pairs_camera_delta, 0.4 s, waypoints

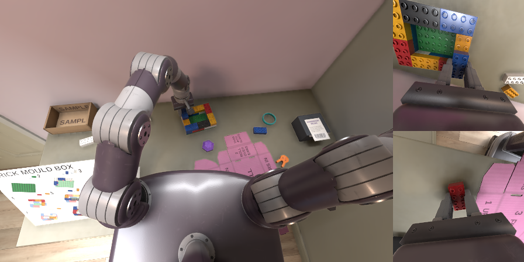R 448 250 798, 0 45 89, -89 41 -21, 30. L -64 -94 923, 0 44 90, -96 27 -13, 30. Base. Head 0 63. Camera 844, 0 -45 -89

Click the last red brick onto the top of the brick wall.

R: position x=+0 y=+0 z=+0 grip=-30 | L: position x=+0 y=+1 z=+2 rotation rx=-0.5 ry=+0.4 rz=-0.2 grip=+16 | base forward=+0 left=+0 turn_left=+0.0
